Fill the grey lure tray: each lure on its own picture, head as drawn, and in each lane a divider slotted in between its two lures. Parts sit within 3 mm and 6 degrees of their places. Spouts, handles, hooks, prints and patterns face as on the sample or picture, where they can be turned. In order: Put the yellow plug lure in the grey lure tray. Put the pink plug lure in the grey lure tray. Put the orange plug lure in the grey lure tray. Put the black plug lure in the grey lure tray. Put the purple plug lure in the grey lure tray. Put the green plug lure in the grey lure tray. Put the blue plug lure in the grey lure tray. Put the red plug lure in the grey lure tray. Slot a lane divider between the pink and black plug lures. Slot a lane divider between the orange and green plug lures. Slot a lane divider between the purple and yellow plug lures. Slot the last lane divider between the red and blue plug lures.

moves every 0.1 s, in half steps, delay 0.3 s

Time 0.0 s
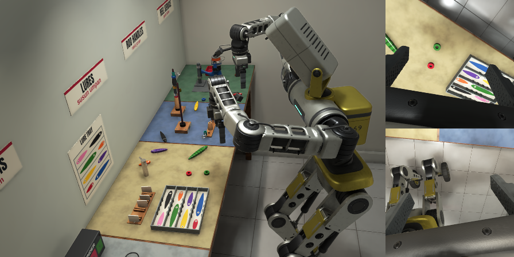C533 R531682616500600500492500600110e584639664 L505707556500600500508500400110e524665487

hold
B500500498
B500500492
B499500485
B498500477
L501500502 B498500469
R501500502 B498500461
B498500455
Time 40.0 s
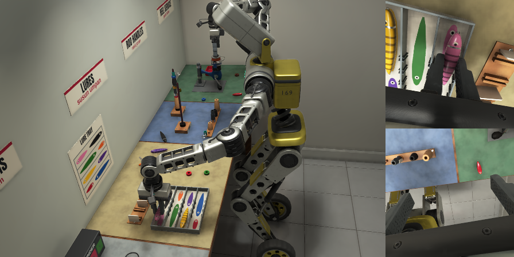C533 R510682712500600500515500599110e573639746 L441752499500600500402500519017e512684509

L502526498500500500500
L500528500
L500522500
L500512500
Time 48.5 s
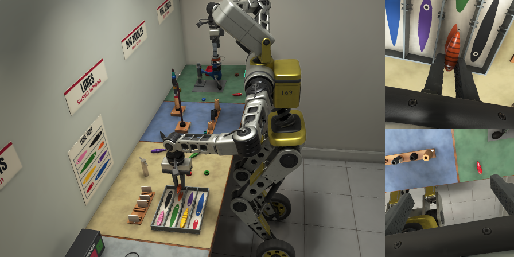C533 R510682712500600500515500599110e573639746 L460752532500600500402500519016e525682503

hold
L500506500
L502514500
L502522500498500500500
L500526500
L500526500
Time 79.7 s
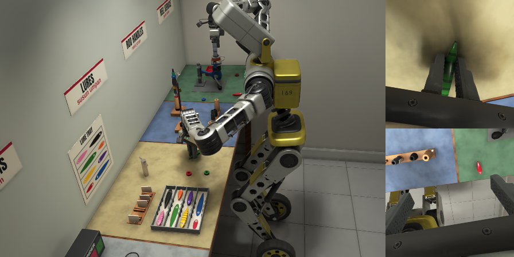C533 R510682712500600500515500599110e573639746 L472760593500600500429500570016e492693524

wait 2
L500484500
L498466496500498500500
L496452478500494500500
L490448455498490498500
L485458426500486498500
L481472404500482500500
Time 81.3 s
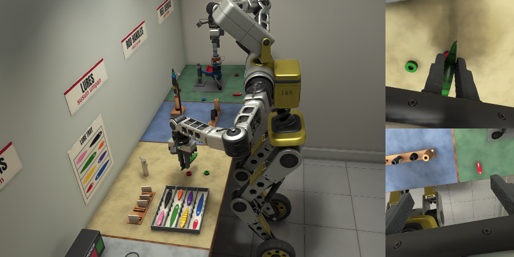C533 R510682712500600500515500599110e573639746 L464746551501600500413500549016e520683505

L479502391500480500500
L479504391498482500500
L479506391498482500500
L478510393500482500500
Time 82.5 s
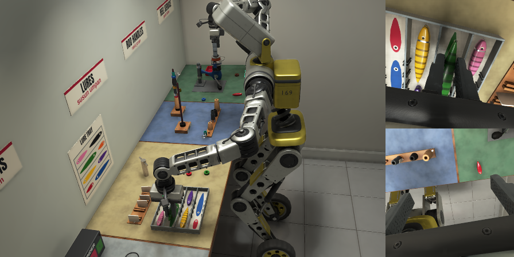C533 R510682712500600500515500599110e573639746 L453752493500600500402500519016e523683504

hold
L498506502
L498514502
L498522502
L500528500
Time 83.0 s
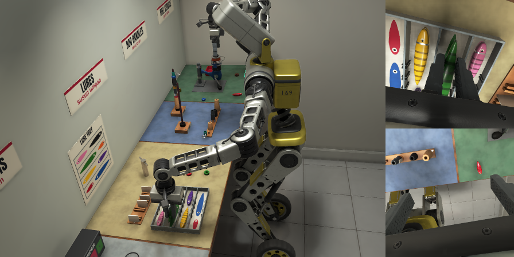C533 R510682712500600500515500599110e573639746 L453752493500600500402500519016e523683504

L500528500
L500522500
L500512500
hold
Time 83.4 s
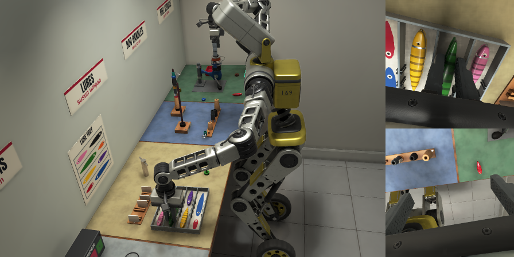C533 R510682712500600500515500599110e573639746 L452758493500600500402500519016e521684505

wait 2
R500500504500502500500
R499500510498508502500
R496500518496514504500
R495500526493518505500e517520510
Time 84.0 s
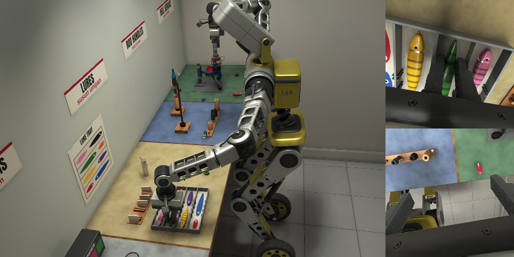C533 R510682712500600500515500599110e573639746 L452759493500600500402500519016e521685505

R495502532491522507500e521526512
R494504538489528507500e521536516
R492510541487532507500e518542518
R492514543485534507500e516548518
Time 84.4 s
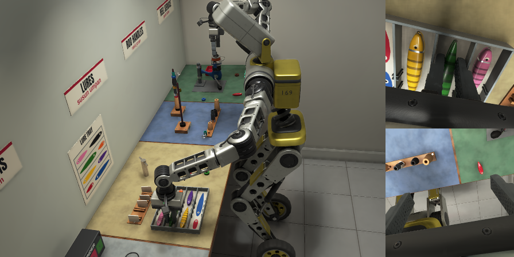C533 R509682717495600495528506596110e576643749 L452759493500600500402500519016e521685505

R490518545483534504500
R486524545482534502500
R482532540480536500500e500560520
R478538536480534500500e492564519
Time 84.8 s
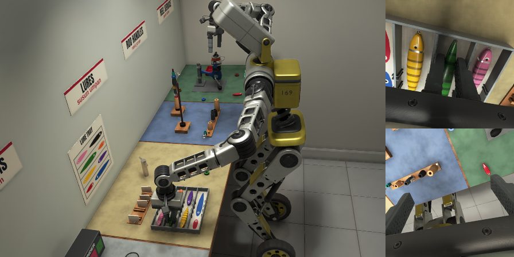C533 R508684725489599487547516587110e579654753 L452759493500600500402500519016e521685505

R475542532482532496500e484564519
R468546523482530494500e470562517
R462548514485528490500e460560516
R457548506487526489500e451552511
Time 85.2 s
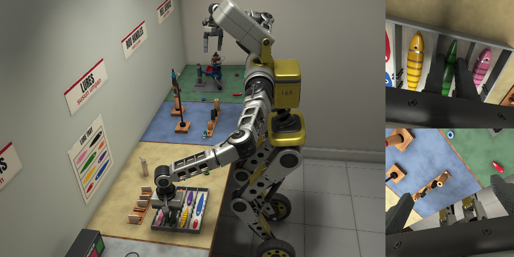C533 R503691734484596476567528569110e578667757 L452759493500600500402500519016e521685505

R452546497491522487500e443548508
R449544491495518487500
R447538487499516486500e428542501
R447532485503516486500e438502498 Le500500498
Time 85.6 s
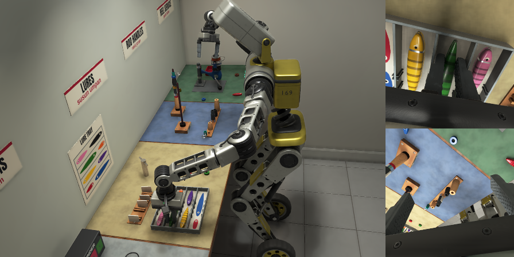C533 R495701736486594468581529550110e567679759 L452759493500600500402500519016e521685505

R447522483509514487500e440484496 Le500500498
R449520485513514487500e436486494
R453516485515512489500e439488490 Le500500498
R459508488517512492500e447482489 Le500502500
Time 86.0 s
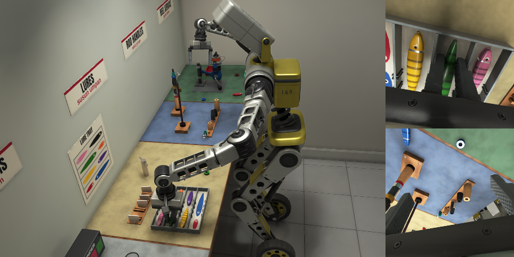C533 R484709733492595470589521540110e553682759 L452759493500600500402500519016e521684505

R463502492519512492500e451478487 Le500504500
R466498497519510494500e455474486
R472496497519510496500e463474486
R476494500516510498500e473480489
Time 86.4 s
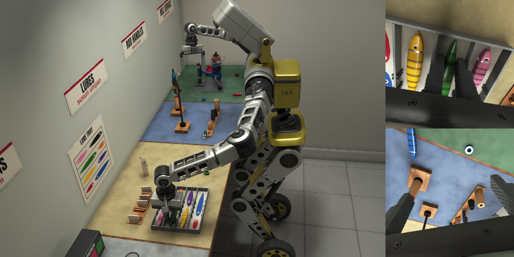C533 R473711730498599483594507532110e541679756 L452759493500600500402500519016e521685505

R480492502514508499500e475484489
R486494503512504499500e485484492
R492496501508504499500e492488495
R496496502504502500500e496492498
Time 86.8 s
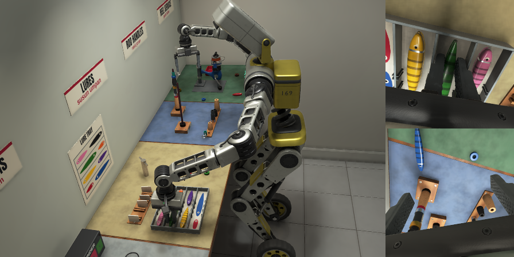C533 R468710730500600494596502527110e534674754 L452759493500600500402500519016e521684505

hold
hold
L500500500500502500510
L500500500500502500503
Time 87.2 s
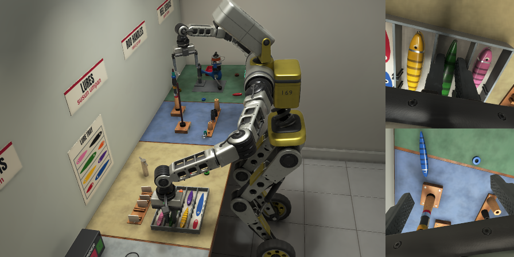C533 R466709730500600500597500525110e533672753 L452759493500600500402500519016e521685505

R500500500500500500460 L500500500500500500500
R497508506500502500460 L500490500
R497518514502504500460 L500474500
R493536529500506500460 L500464500
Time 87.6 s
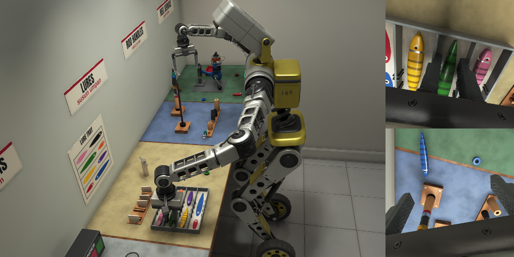C533 R466709730500600500597500525110e533672753 L452759493500600500402500520019e521685505

R487554547500508500500 L500462500
R477568554500512500500 L500464502502514500500
R467572551500512500500 L497466506502536500500
R459560530500512500500 L496468516500558500500
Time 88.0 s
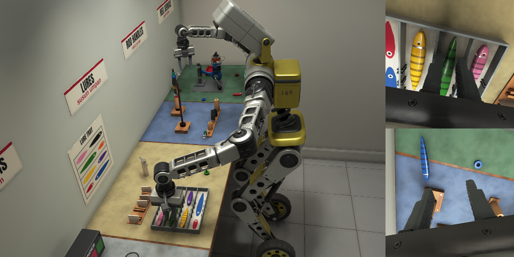C533 R465715735500600500598500521031e534675754 L452754493500600500402500520019e522683504

R449538505502510500500 L493468529500578500500
R447534485502510500500 L488472541500588500500
R450546475500510502500 L485482547500590500500
R464566476500510502500 L485488551500590500500
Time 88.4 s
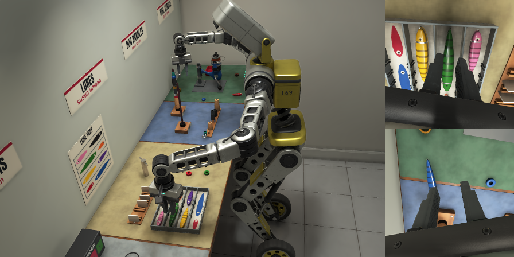C533 R456729743501600500599499512031e527679751 L452745497500600500417500556019e523682504

R477580484500510500500 L487492549500586500500
R489574493500508500500 L490496543500570500500
R496552498500506500500 L490498535500548500500
R500526500 L494500522500526500500
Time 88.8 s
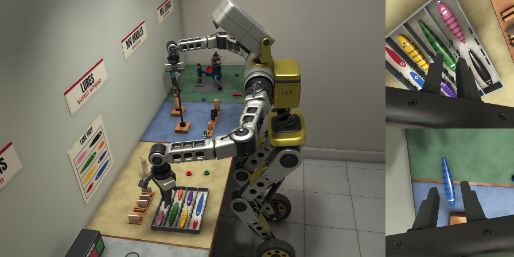C533 R448742739500600500600500504031e520684746 L449742507500600500469500595019e521683505

R500510500
L500500502
hold
hold
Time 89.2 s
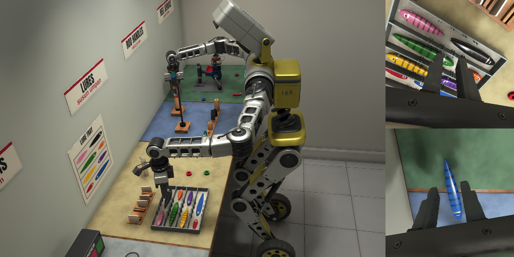C533 R447750738500600500600500502031e519687745 L447742512500600500492500600019e519683505

R500506502
R502520502502502502500
R502532502
R500536502
R500534502
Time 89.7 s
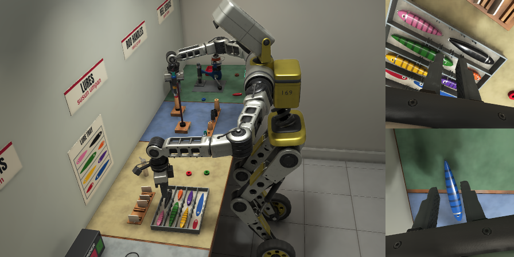C533 R447751739500600500600500502031e519687745 L447742512500600500492500600019e519683505

R500528500
R500518500
R500510500
hold
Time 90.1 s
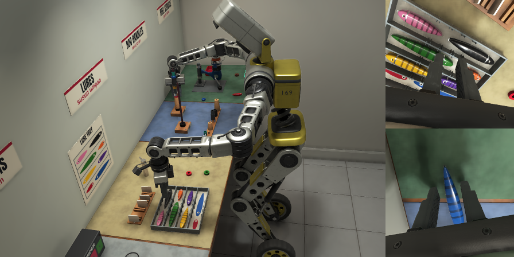C533 R448759739500600501600500501031e519690745 L447742512500600500492500600019e519683505

hold
R500500500500500500480
hold
hold
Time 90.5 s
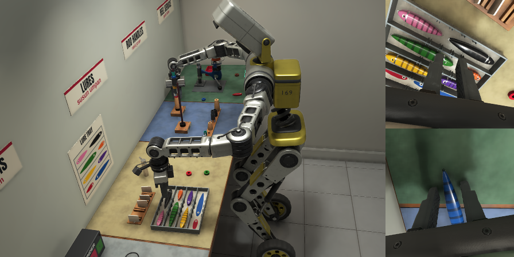C533 R448760739499600501600501501031e519691745 L447742512500600500492500600019e519683505

hold
hold
R500500500500500500494
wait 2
R500484500 L506500503500512500511
R500464500498502500500 L511500507500528500500
R504432498498504500500e507466511 L521500516500550500500
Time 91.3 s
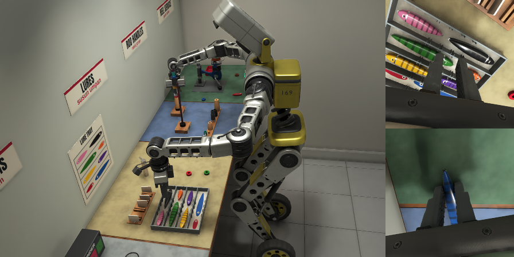C533 R448760739499600501600501501016e519691745 L447742512500600500492500600019e519683505

R510408499500506498500 L530500521500568500500
R526398503500506498500 L536500526502578500500
R546404505500508500500 L536500526502582500500
R576430505498508500500 L536500526500582500500
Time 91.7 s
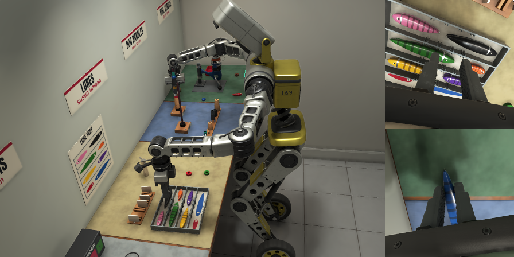C533 R448750739499600500600501499016e520685747 L450742515500600500519500598030e523683504

R597458499498508500500 L534500523500576500500
R602484480500508498500 L526500521500558500500
R597496453500508498500 L519500514500536500500
R581502428500508498500 L509500507500518500500
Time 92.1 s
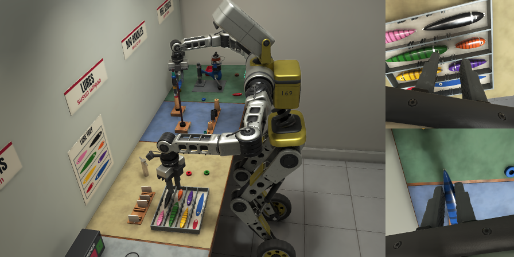C533 R463731739499600500600501493016e534679754 L459742521500600500575500566030e529681502

R567502410498508498500 L504500502
R552502399498508498500
R541502391498508500500e480492494 L500500500
R531502387500508500500
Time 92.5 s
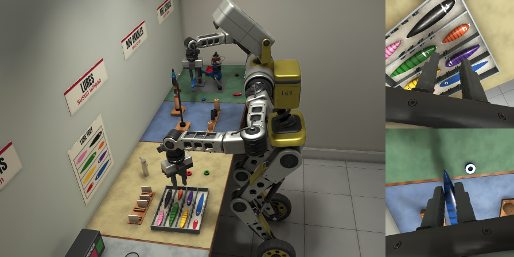C533 R480731728500600501599501487016e546680758 L462742523500600500586500552030e531680502

R523500386500508500500
R517502385498508498500
R511500387498508500500
R507500386498510500500
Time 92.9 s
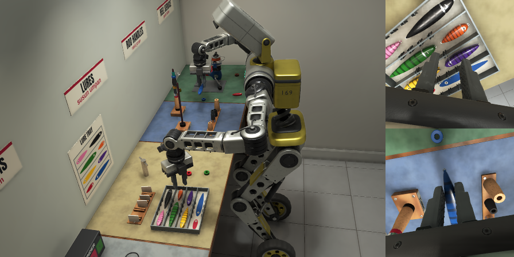C533 R488731705500600501598501482016e538679755 L462742523500600500585500552030e531680502

R503500384498510500500e404490438
R499500385500508500500e403488426
R497498387500508500500
R495498385498508500500
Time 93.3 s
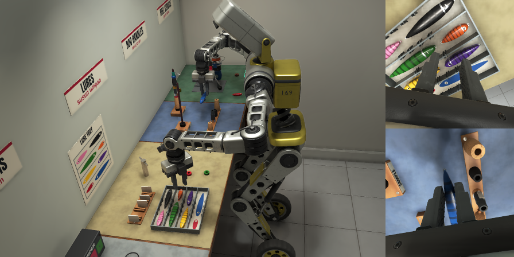C533 R491731681500600500597500475016e518678745 L462742523500600500585500552030e531680502

R493500385498508500500
R491500385500508502500
R489500386500508502500
R489500386498508500500
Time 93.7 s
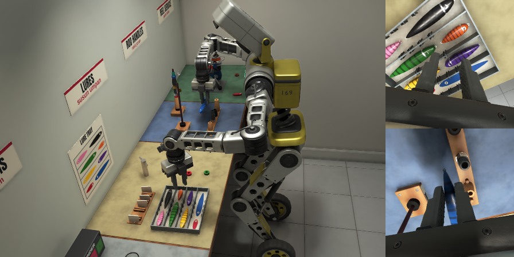C533 R490731656500600500595500470016e499677725 L462742523500600500585500552030e531680502

R487500388498508500500
R487500390500506502500
R486500398500504502500
R490500423
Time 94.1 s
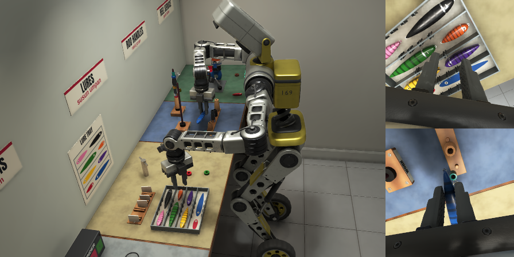C533 R488731632501600500593499464016e489677701 L462742523500600500585500552030e531680502

R493500453
R494500479
hold
hold
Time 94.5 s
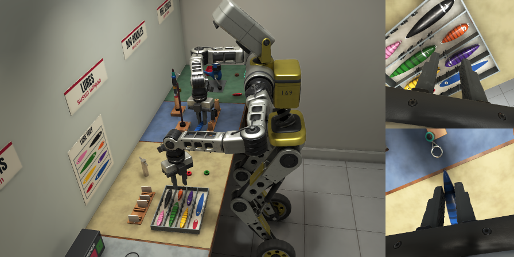C533 R486731613500600501592500461016e487677684 L462742523500600500585500552030e531680502

hold
hold
B500500499
B499500494
B497500485
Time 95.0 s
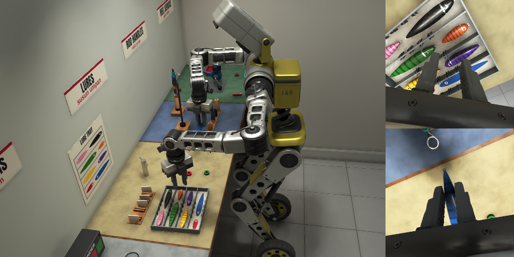C533 R485731611500600500592500461016e487677684 L462742523500600500585500552030e531680502

B494500474
R500498500500502500500 L500500502 B492500463
B490500454
L498500502 B489501445
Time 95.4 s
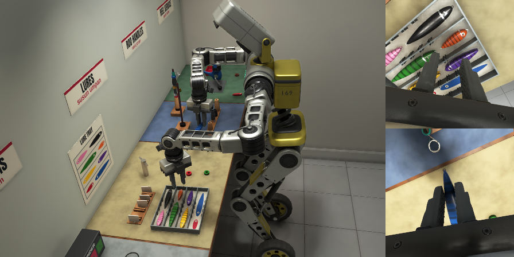C533 R486731616500600500590500456016e491677687 L458742528500600500588500547030e527680503

R500500502 B487501437
B486501430
B485501426
L500500502 B484501422
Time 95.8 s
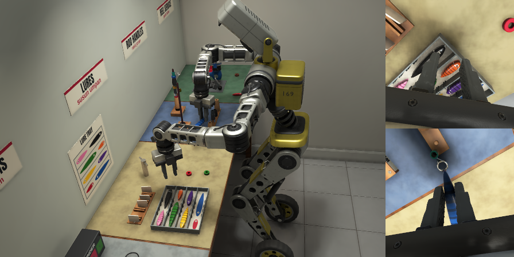C533 R489731626500600500582500443016e506677697 L448742544500600500594500534030e512680510

B484501420
B484501420
B484501421
B484501423
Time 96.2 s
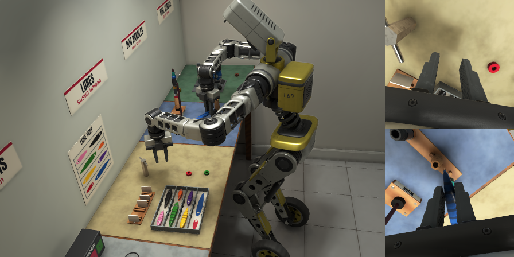C533 R497731642500600500567500426016e530677707 L439742572500600500599500512030e492680524

B485501427
B486501433
B488501440
L499500498 B490501448
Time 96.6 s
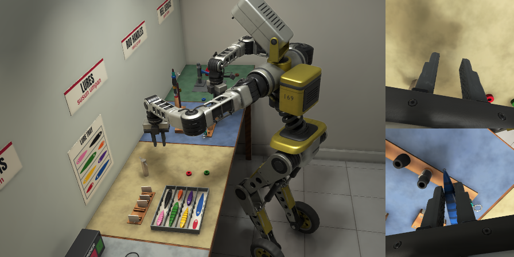C533 R509731656500600500548500412016e555677712 L436742601500600500599500489030e477680542

B491501457
L499500498 B493500467
B495500478
R499500499 L500500497 B498500489
